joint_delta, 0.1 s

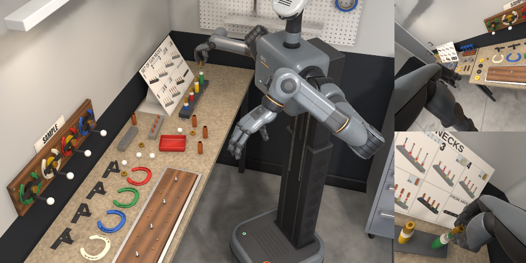R joints -45 24 54 102 43 -54 14, 78 -751 1032, 2 -2 -100, 46 -89 3, 10, tips 17 33 123, 25 61 125, 6 58 125, -14 42 57. L joints 14 85 27 123 86 -96 34, 472 380 1430, 0 0 -100, -100 0 0, 96, tips 17 13 122, 29 -106 123, 6 -107 125, -18 -107 121. Torso joints 857. Base. Camera 1051 1259 2318, -33 -71 -63, -90 44 -3

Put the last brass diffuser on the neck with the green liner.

R503497496498492506501490t501513495i499492498m500493497r500499500 L500500501500500500500500 B500500500
